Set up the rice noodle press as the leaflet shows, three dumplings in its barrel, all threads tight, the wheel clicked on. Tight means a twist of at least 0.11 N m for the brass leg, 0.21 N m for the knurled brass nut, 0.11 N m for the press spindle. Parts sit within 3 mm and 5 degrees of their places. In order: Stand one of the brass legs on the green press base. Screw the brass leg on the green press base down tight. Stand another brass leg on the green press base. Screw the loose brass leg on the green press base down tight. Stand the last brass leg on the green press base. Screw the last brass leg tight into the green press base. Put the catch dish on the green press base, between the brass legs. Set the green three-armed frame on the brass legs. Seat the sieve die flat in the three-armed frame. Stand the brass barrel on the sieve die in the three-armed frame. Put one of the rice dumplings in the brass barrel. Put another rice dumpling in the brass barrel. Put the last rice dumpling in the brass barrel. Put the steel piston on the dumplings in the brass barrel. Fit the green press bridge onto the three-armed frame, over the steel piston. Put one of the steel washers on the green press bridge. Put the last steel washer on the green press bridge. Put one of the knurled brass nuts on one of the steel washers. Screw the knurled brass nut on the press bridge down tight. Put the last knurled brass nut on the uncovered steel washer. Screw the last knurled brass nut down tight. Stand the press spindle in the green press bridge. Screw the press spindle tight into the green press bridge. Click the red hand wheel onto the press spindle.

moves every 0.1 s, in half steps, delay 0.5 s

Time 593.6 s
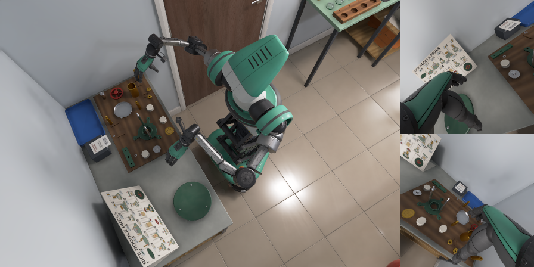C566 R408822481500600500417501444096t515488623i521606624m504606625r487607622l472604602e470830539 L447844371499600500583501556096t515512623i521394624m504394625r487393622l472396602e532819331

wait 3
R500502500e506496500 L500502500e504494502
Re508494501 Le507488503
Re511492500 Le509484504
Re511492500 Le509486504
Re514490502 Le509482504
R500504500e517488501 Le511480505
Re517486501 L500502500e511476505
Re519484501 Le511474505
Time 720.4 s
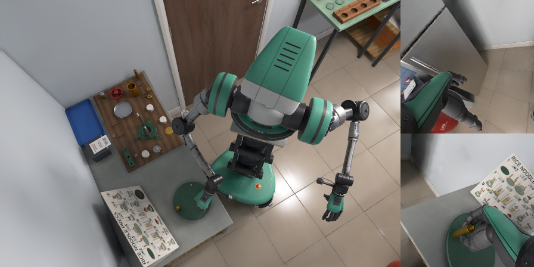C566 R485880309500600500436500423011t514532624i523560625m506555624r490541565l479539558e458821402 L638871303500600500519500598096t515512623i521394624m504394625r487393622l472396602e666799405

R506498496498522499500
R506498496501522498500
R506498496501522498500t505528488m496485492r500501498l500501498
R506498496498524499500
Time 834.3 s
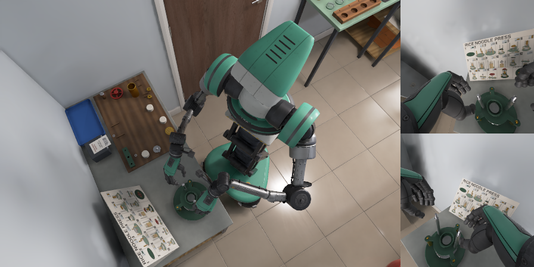C566 R456823333528591470433496426034t515522625i521571625m504571625r488571621l472573609e471829435 L477824306474595519549496587034t515478624i521429625m504428625r488428622l472426610e583801306

Rt500471499i495529498m501475462r502471467l507469480
Rt501473497i496524496m503484461r502474453l506468462
Ri497513497m502495474r501488461l505482458
Rm500499487r501498478l501497472
Rm500499494l500500486
Rt500499500m500499497
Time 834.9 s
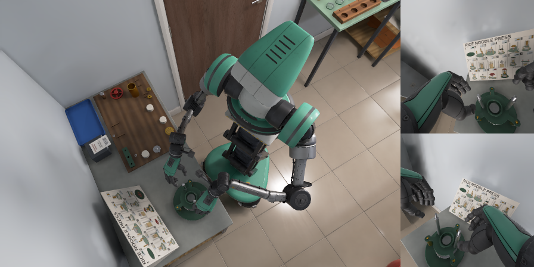C566 R456823333528591470433496426051t514505626i518592627m505549603r488552607l474557604e471829435 L477824306474595519549496587034t515478624i521429625m504428625r488428622l472426610e583801306

Rr500500499l500500498
Rm500500499l500500499 Le493528517
Le487556538
Le479566550
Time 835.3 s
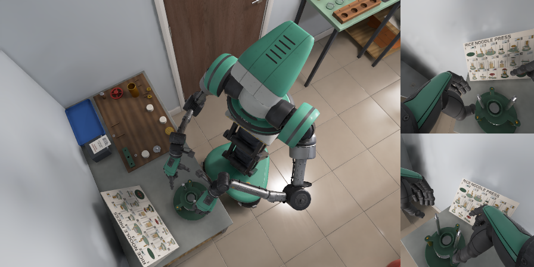C566 R456823333528591470433496426072t515488623i515606624m506544576r490540567l479540562e471829435 L477824306474595519549496587034t515478624i521429625m504428625r488428622l472426610e583801306

Le476564557
Le472560562
Le468554567
Le465550570
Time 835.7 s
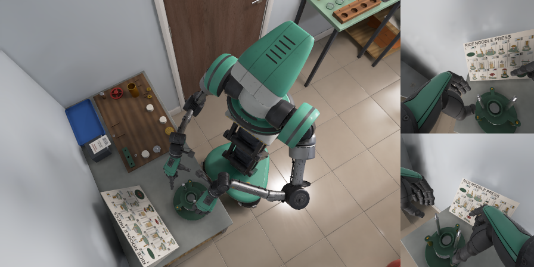C566 R456823333528591470433496426072t515487623i515605624m506544574r490540567l479539560e470829435 L477824305474595519549496587034t515478624i521429625m504428625r488428622l472426610e582807309

Le461544573
Le470530557
L500500500
hold
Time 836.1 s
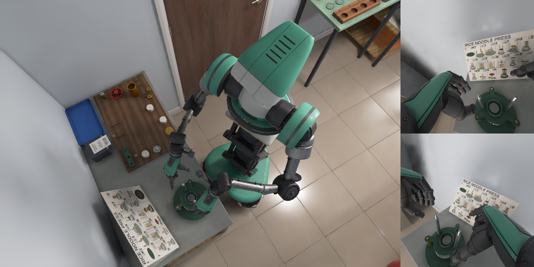C566 R456823333528591470433496426072t515488623i515605624m506544574r490540566l479539559e471829435 L477823305474595519549496587034t515478624i521429625m504428625r488428622l472426610e576820323

hold
hold
R495504507503502503500t500502501i500498501 L507502494497500497500t500502500i500498500m500498500r500497500l500498500e510494487
R490510513507506505500t500508502i500493502 L517508485495502491500t500508500i500492500m500492500r500492500l500492500e516492478
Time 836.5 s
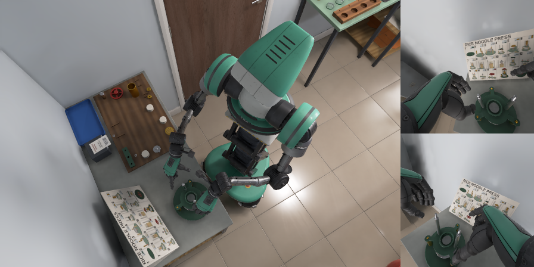C566 R456823333528591470433496426072t515488623i515605624m506544574r490540566l479539559e470829435 L477823306474595518549496587034t515478624i521429625m504428625r488428622l472426610e570827334

R487518521511508509500t500512501i500489501 L528514475491502485500t500513500i500487500m500487500r500487500l501489500
R482524527516512513500t500514501i500487501 L536520465486500481500t500517500i500483500m500484500r500484500l500485499
R477528534520516515500t500510500i500489495 L546524456483500478500t500518500i500482500m500483500r500482500l500485497
R475532539524518516500i500494496 L557528452483502478500t500519500i500482500m500482500r500485500l500485495
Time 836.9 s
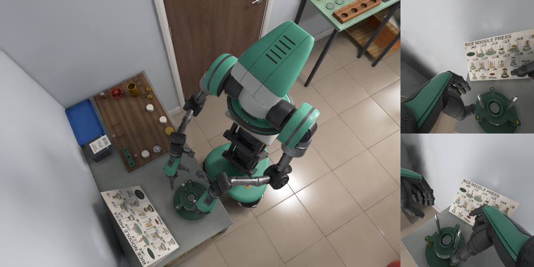C566 R455823333527592471432496426072t515488623i515605624m506544574r490540566l479539559e470829435 L478824305475595517549497587034t515478624i521429625m504428625r488428622l472426610e571826333

R474536541525518517500i500496493 L566532450486502481500t500517499i500485499m500483500r500487500l500487494
R473538543524518516500t500499497 L573536450490500487500i500491498r500491500
R473542549521520513500t500501497 L580538453495500491500r500492500
R472544558517522511500t500504492 L587540458
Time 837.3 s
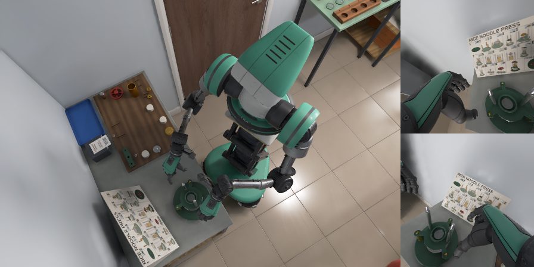C566 R451829339517596479426498433050t515502626i515590625m506544574r490540566l479539559e469829438 L486828297488599508549498587069t515495624i521410626m504411626r487410622l472409608e576825328

R471548566512524507500t500508500i500493500m500500499r500500499 L591540464499500497500
R468552571507526503500t500499501i499500500m500500501 L592540471e598490515
R468556578504528502500t500500497i500501500m500500501 L594540476
R470556583502528501500t498499495 L596538482500502500500
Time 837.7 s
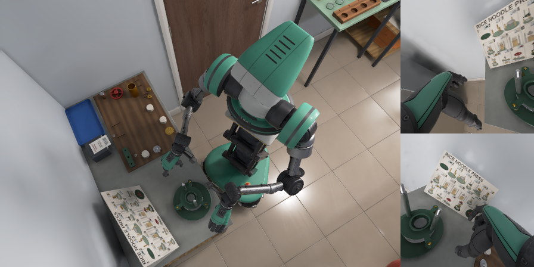C566 R444837350504600494417500444045t516504624i515585618m506544574r490540566l479539559e468828443 L502836286499600501550500587096t515511623i521397625m504394626r487395622l472396603e590825326

R472556584500526500500t499501495 L598538489
R476556583500526500500m500500499 L599538496
R480556585500528500500 L599538502
R481554587501528503500e531486561 L599538506
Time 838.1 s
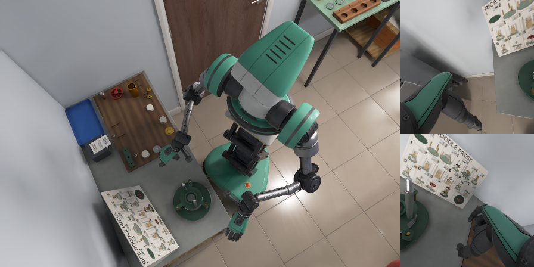C566 R437849365500600500408500462041t516508622i515584618m506544575r490540566l479539559e471829455 L522845279500600500550500587096t515512623i521399626m504394626r487393622l472396602e611823330

R483554588502526501500e532482559 L601536512
R486554587500526500500e537484552 L601536518
R489552589500526500500e539484547 L599536522
R491554589502526501500e541484541 L598536525
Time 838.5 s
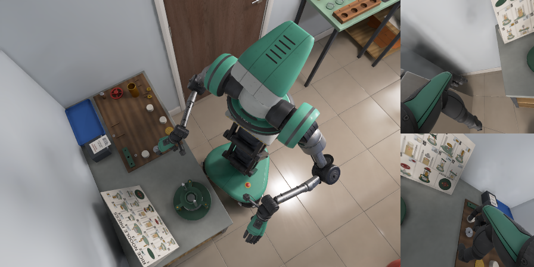C566 R432861383501600499402501481041t515509617i515585618m506544574r490540566l479539559e479827470 L544853278500600500551500586096t515512623i521399626m504394626r487393622l472396602e631817339

R493552590502526501500e541484537 L598532530
R496550587500526500500e541484532 L595530533e525472586
R497544579500522500500 L585528531e505492587
R498536566502518501500 L571524527500502500500e493502579
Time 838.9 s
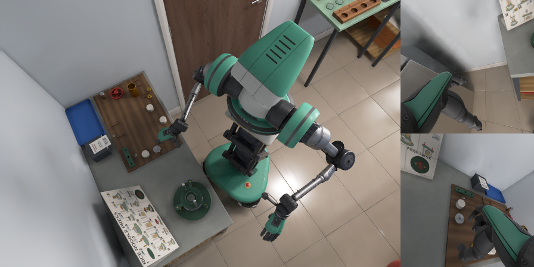C566 R428873403501600499400501501041t515509617i515585618m506544574r490540566l479539559e486823482 L565861281499600500551500586096t515512623i521399626m504394626r487393622l472396602e645810355

R498528551502514501500 L554518522e487506562
R499520534500510500500 L537512515e486508544
R499510517 L518506508e491506522
hold
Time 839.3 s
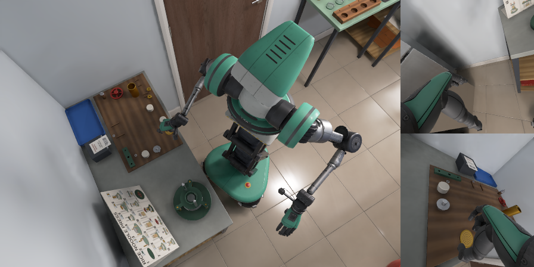C566 R427884421501600499402501520041t515509617i515585618m506544574r490540566l479539559e495820489 L586868288499600500551500586096t515512623i521399626m504394626r487393622l472396602e651804374

hold
L498500499
hold
hold
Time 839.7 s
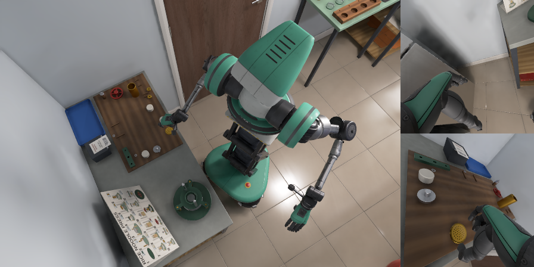C566 R427889430501600500404501527041t515509617i515585618m506544574r490540566l479539559e498818492 L594871291499600500552501586096t515512623i521399626m504394626r487393622l472396602e649805384

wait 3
R498506499
R499514497
R500524496
R499530497
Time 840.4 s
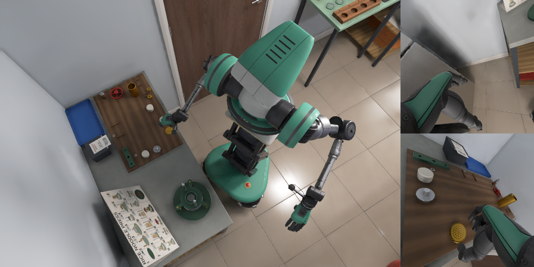C566 R427889430500600500404500527041t515509617i515585618m506544574r490540566l479539559e498818491 L594871291500600500552500586096t515512623i521399626m504394626r487393622l472396602e648805384

R501526498
R501520498
R500514500
R499512502
R499512502
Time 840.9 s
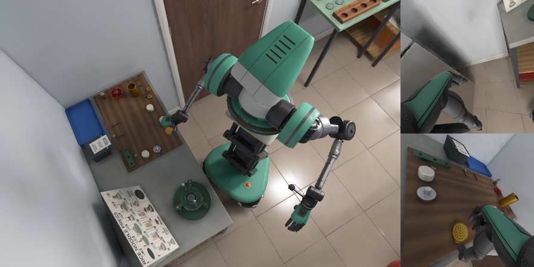C566 R427892429501600500404501527041t515509617i515585618m506544574r490540566l479539559e498820489 L594871291500600500552500586096t515512623i521399626m504394626r487393622l472396602e648805384

R501516503t500502497i500497496
R501520503t500505493i500495493
R499522502t501505493i501494493
R497518503t501506493i501495493
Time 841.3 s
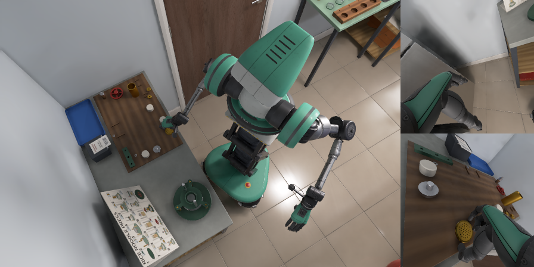C566 R427896429500600500404500527041t515508617i515585618m506544574r490540566l479539559e498821488 L594871291500600500552500586096t515512623i521399626m504394626r487393622l472396602e648805384

Rt501506496i500501502
Rt501506498
Rt500501500i500498500
Rt500503500i501496498m500500499r500501499l500500499
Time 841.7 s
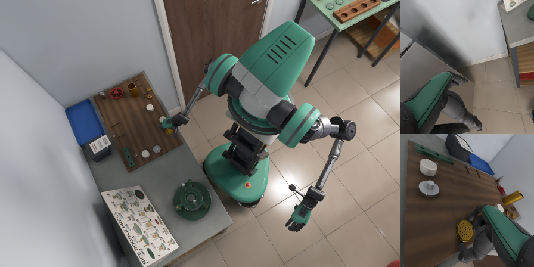C566 R427898428501600499404501527037t515510612i515582612m506544574r490540566l479539559e498822488 L595871291499600500552500586096t515512623i521399626m504394626r487393622l472396602e648805384

R500508500501502498500t500503500i501494497m500500497r500500497l500500498
Rl501500497
Ri501495499m500500497r500500497
R501506503t501504500m500500497r500501497l501501498
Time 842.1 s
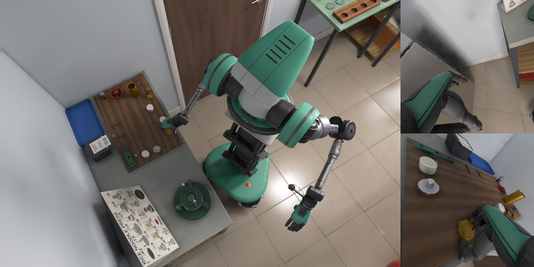C566 R427898429500600500404500527031t516516607i515579610m506544574r490540566l479539559e499822488 L594871292500600500552500586096t515512623i521399626m504394626r487393622l472396602e648805384

R501504503m500500497l500501498
R502500501
R500496500
R500488500
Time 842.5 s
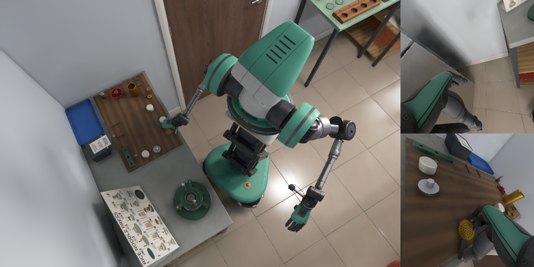C566 R427899429500600500404500528031t515516607i516579608m506544571r490540563l479539557e499822487 L594871291500600500552500586096t515512623i521399626m504394626r487393622l472396602e648805384

R500482500e494490508
R500478500t500505499i500495499m500500498r499501498l500501499
R500476500
R500476500t500506498i501494498m500500497r500501498l500501498
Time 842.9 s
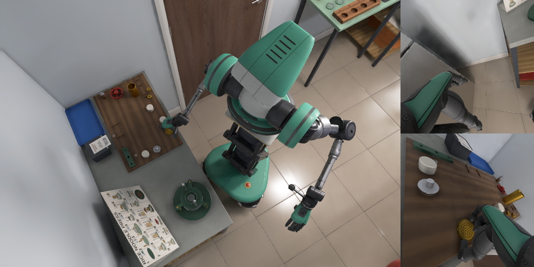C566 R427899429500600500404500528030t516516608i516579608m506544568r490541561l479540555e499822487 L594871291500600500552500586096t515512623i521399626m504394626r487393622l472396602e648805384

R498480499t500507498r500501498l500501498
Rt500506499i501494498m500501498r500501498
R500496500t500507498i501493497m500501498r500501498l500500498
hold
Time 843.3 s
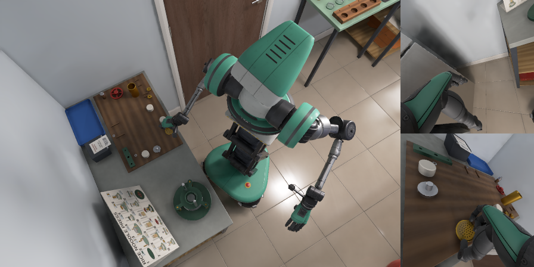C566 R427895429500600500404500528030t516516608i516578608m506544567r490541560l479541554e498820489 L594871291500600500552500586096t515512623i521399626m504394626r487393622l472396602e648805384

Rr500501499
R500500500
hold
hold
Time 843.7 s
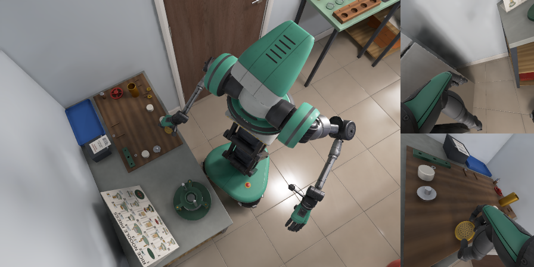C566 R427892429500600500404500528030t516517608i516578608m506544564r490542557l478542552e498820490 L594871291500600500552500586096t515512623i521399626m504394626r487393622l472396602e648805384

hold
R500504500
R500510500
R501516498
R501520498
R500520500
R500514500t499502500i500497500m500500501r500499501l500500501
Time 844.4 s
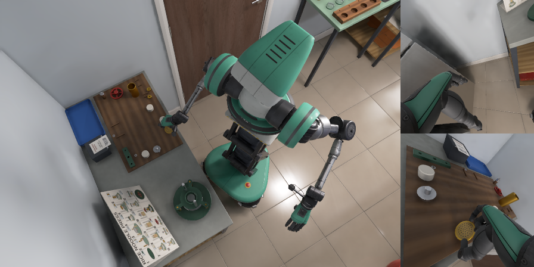C566 R427892429500600500404500528030t516517607i516578608m506545563r490543556l478541551e498820489 L594871291500600500552500586096t515512623i521399626m504394626r487393622l472396602e648805384

Rt500496501i499504502m500499505r500498503
Rt499491503i498509505m500498507r500497505l501498505
R500500500t500487510i499511511m500499508r500498506l501499503
Rt499490509i499508509m500500506l501498506
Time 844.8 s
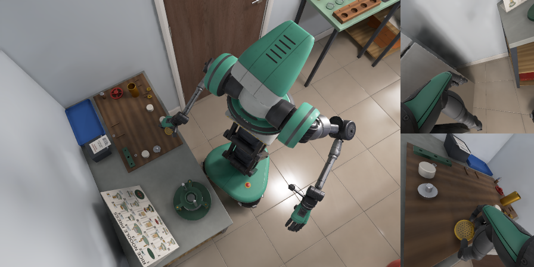C566 R427896429500600500404500528023t516521606i517573606m506545563r490543556l478541551e499821488 L594871291500600500552500586096t515512623i521399626m504394626r487393622l472396602e648805384

Ri500505506r500500504
Rt499498502i500507504r500500502l500499504
Ri500507503m500500501r500500502
Rt500500501i499508503
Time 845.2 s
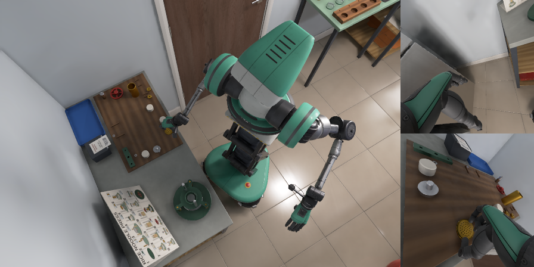C566 R427897429500600500404500528029t516517608i516578609m506543569r490541560l478540554e499821488 L594871291500600500552500586096t515512623i521399626m504394626r487393622l472396602e648805384

R499500502i500509503r500500501
R499492502i500510502
R496478498i500501500
R498468499i500497499
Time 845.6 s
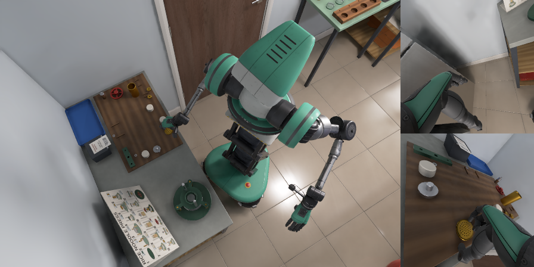C566 R427896428499600500404499528039t515508616i515581617m506543573r490540565l479539559e499821488 L595871291499600500552500586096t515512623i521399626m504394626r487393622l472396602e648805384

R500470500i500496499e493490512
R503478499i500497499
R500488500
hold
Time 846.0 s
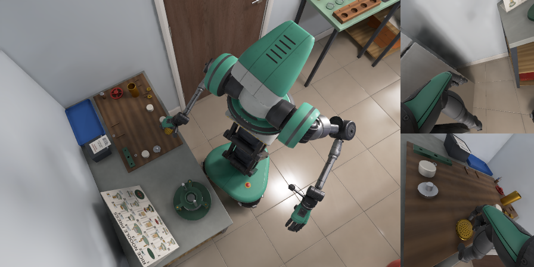C566 R427895429500600500404500528043t515509617i515590619m506543574r490540566l478539559e499821489 L594871291500600500552500586096t515512623i521399626m504394626r487393622l472396602e648805384

hold
hold
hold
hold
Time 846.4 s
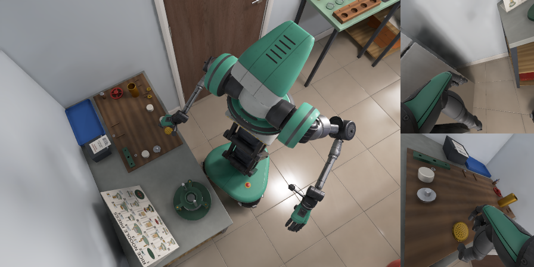C566 R427889428500600500404500528041t515509617i515586618m506543574r490540566l478539559e498819490 L594871291500600500552500586096t515512623i521399626m504394626r487393622l472396602e648805384

hold
R497506501
R495514502
R493522501
R496526500
R497526501
R500520500
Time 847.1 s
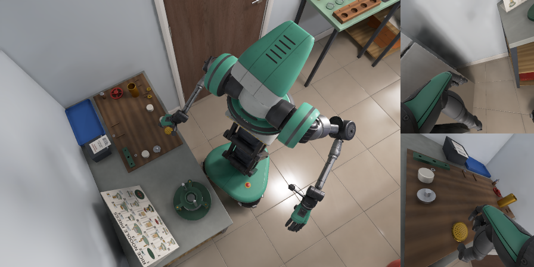C566 R427889429500600500404500528041t515509617i515585618m506543574r490540566l478539559e498819490 L594871291500600500552500586096t515512623i521399626m504394626r487393622l472396602e648805384

R500514500
R500512500
R500512500
R499516502t501502497i501497496
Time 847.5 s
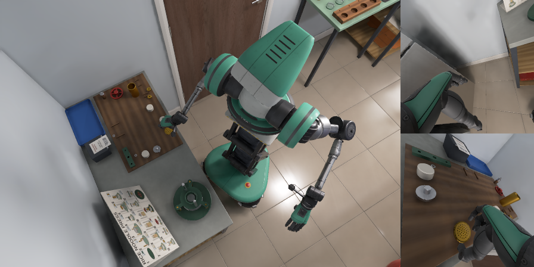C566 R426895429500600500404500528041t515509617i515585618m506543574r490540566l478539559e498821488 L594871291500600500552500586096t515512623i521399626m504394626r487393622l472396602e648805384

R501520503t501505493i501495493
R499524502t502505493i501494493
Rt502506493i500497495
Rt502506496i500502503
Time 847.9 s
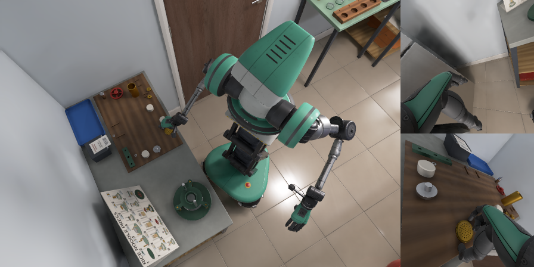C566 R425896429500600500404500528041t514509617i515585618m506543574r490540566l478539559e498822488 L595871291499600500552500586096t515512623i521399626m504394626r487393622l472396602e648805384

Rt501505497
Rt500502500i500499500
Rt499503500i500496498m500500498r500500499l501501499
Rm500500497r500500497l501500497
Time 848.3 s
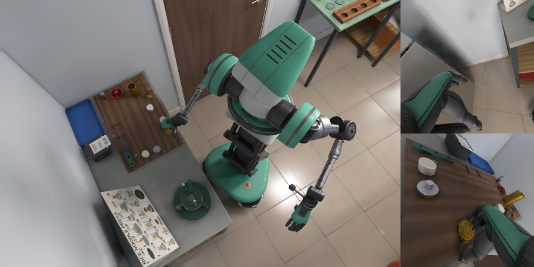C566 R426899429501600500404501528034t515513609i516580610m506543574r490540566l478539559e498822487 L595871291499600500552500586096t515512623i521399626m504394626r487393622l472396602e648805384

Ri501495498m500500497
R501506503m500500497r500500497l500500497
R501500503m500500497r500501497
R502494501m500500497
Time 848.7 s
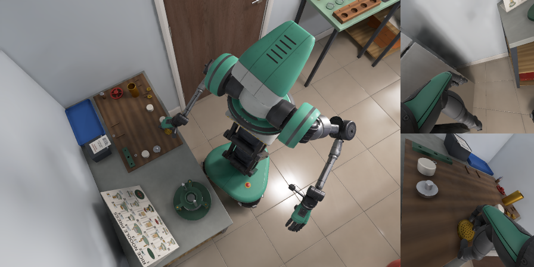C566 R425899429499600500404499528030t516516607i515579609m506543574r490540566l479539559e498822487 L595871291499600500552500586096t515512623i521399626m504394626r487393622l472396602e648805384

R500488500t500504499l500501499
R500482500t500505499i500495499m500501498r500501498l500501498e494492508
R500478500
R500476500t501506499i501494499m500500497r500501498l500501498
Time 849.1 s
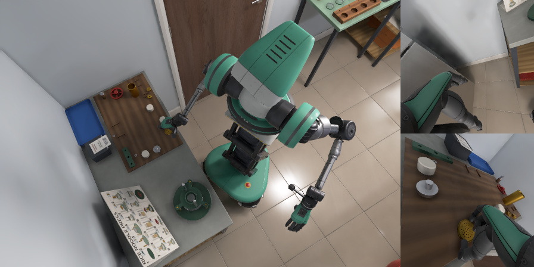C566 R425899429500600500404500528031t516516608i516578608m506543570r490540562l479539556e498822487 L594871291500600500552500586096t515512623i521399626m504394626r487393622l472396602e648805384

R500476500
R500480500t500507499m500500497r499501498l500501498
hold
R500498500
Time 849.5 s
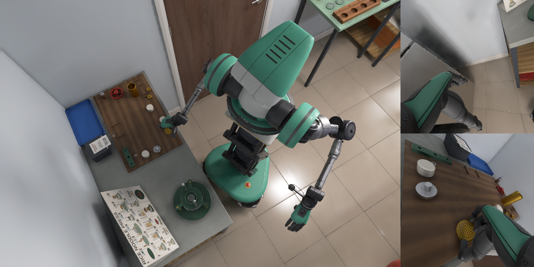C566 R426895429500600500404500528031t516516608i516578609m506544567r490542559l478540554e497821488 L594871291500600500552500586096t515512623i521399626m504394626r487393622l472396602e648805384

hold
Rm500501499r500501499
hold
hold
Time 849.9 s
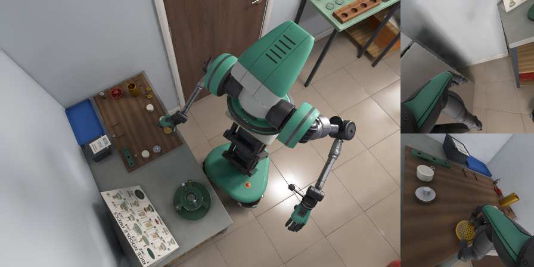C566 R426892429500600500404500528031t516516608i516578609m506544564r490542557l478541552e498820490 L594871291500600500552500586096t515512623i521399626m504394626r487393622l472396602e648805384

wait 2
R504496486500496500500
R508492471502492501500
R511488453503488499500
R515486439503486499500
R521482424503480499500e477518473
R524480410503478499500e471520464
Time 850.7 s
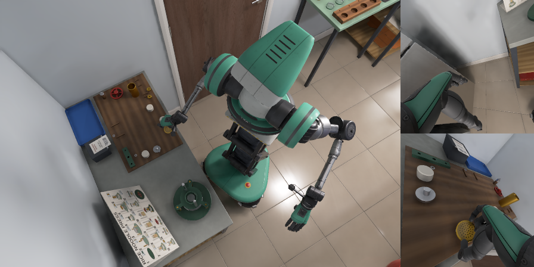C566 R426892429500600500404500528031t516516608i516578609m506545563r490543556l478542551e497820489 L594871291500600500552500586096t515512623i521399626m504394626r487393622l472396602e648805384

R524478406504476500500
R524478406504476500500
R526478407504476500500
R526478407504476500500
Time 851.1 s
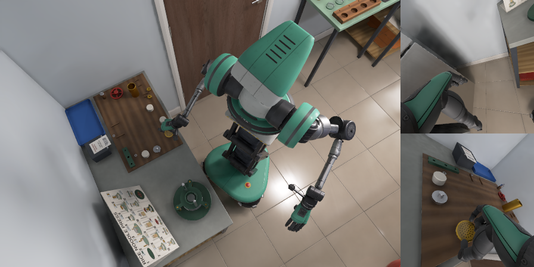C566 R429889418501600502402500518031t516516608i516578609m506545563r490543556l478542551e494823485 L594871291500600500552500586096t515512623i521399626m504394626r487393622l472396602e648805384

R526478405503476499500
R525478404502476501500e476516438
R524478406502476501500
R524478410504476502500
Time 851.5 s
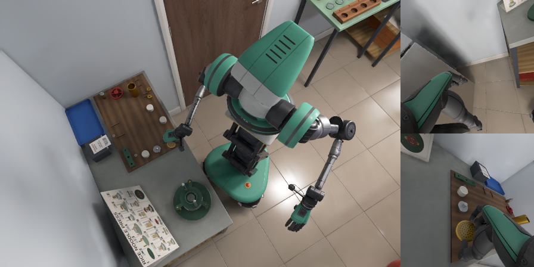C566 R434884397500600505400500500031t516516608i516578609m506545563r490543556l478542551e489829474 L594871291500600500552500586096t515512623i521399626m504394626r487393622l472396602e648805384

R522480420502478501500
R519484432502482501500
R514488450502488501500t501506499l500500499
R508490464500492500500
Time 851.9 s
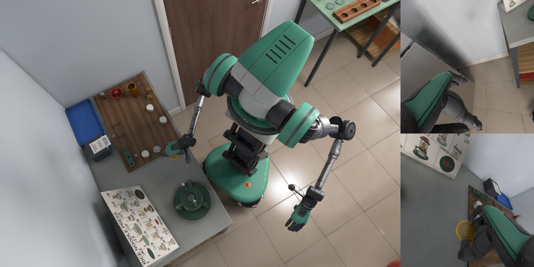C566 R440880376498600508402500482031t516516608i516578609m506545563r490543556l478542551e484833459 L594871291500600500552500586096t515512623i521399626m504394626r487393622l472396602e648805384

R503494482
hold
R500500500
hold
